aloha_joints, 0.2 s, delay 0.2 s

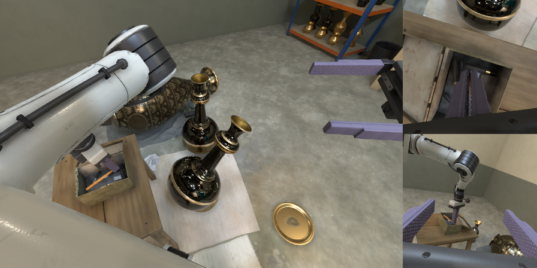R joints 46 33 -21 83 -52 89 -72, 465 -92 906, -21 97 -7, 96 22 18, 128. L joints 92 -10 126 113 -69 -62 50, 338 432 540, 13 -6 -99, -34 -94 1, 5. Torso joints 143. Head 20 50. Camera 142 27 1107, 60 22 -76, 34 -94 0
[1.604, -0.173, 2.203, 1.973, -1.210, -1.080, 0.868, 0.04, 0.806, 0.570, -0.367, 1.452, -0.901, 1.556, -1.265, 1.00, 0.143, 0.352, 0.871]

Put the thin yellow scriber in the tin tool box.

[1.531, -0.161, 2.245, 1.923, -1.123, -1.043, 0.845, 0.15, 0.806, 0.570, -0.366, 1.451, -0.901, 1.556, -1.266, 1.00, 0.143, 0.352, 0.871]
